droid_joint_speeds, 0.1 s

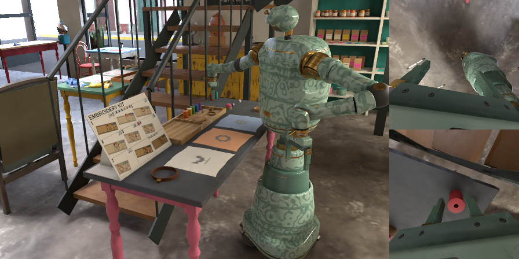R joints 158 115 -137 35 96 -95 -23, 103 -802 867, 0 1 -100, -27 -96 -1, 47. L joints -43 76 20 132 89 -89 64, 259 402 891, 0 0 -100, 0 -100 0, 110. Torso joints 370. Base. Camera 1123 1454 1520, -34 -88 -35, -93 37 -2

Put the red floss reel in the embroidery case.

[-0.05, 0.00, 0.04, 0.04, 0.02, -0.02, 0.03, 0.60, 0.00, -0.01, 0.01, 0.00, 0.00, 0.00, 0.00, 0.00, 0.000, 0.000, 0.000, 0.00]
